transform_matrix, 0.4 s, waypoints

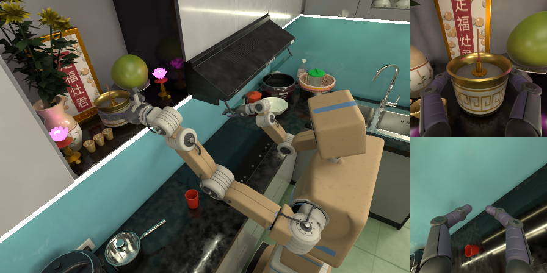R 606 -254 430, 87 2 -49, -33 -71 -62, 25, tips 0 -21 146, 0 21 147. L 664 345 811, 100 0 -6, 0 -100 1, 101, tips 0 60 147, 0 -57 147. Camera -4 722 1219, 49 -60 -63, -82 -57 -8
right matrix: 0.360 -0.330 0.873 0.606 -0.703 -0.711 0.021 -0.254 0.613 -0.621 -0.488 0.430; gripper: 0.025; thumb: 0.000 -0.021 0.146; index: 0.000 0.021 0.147
left matrix: 0.057 -0.002 0.998 0.664 0.007 -1.000 -0.002 0.345 0.998 0.007 -0.057 0.811; gripper: 0.101; thumb: 0.000 0.060 0.147; index: 0.000 -0.057 0.147

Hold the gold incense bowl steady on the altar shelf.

right matrix: 0.360 -0.329 0.873 0.606 -0.703 -0.711 0.022 -0.254 0.613 -0.622 -0.487 0.429; index: 0.000 0.021 0.146
left matrix: 0.055 -0.001 0.998 0.627 0.007 -1.000 -0.002 0.345 0.998 0.007 -0.055 0.832; gripper: 0.086; thumb: 0.000 0.025 0.145; index: 0.000 -0.007 0.139
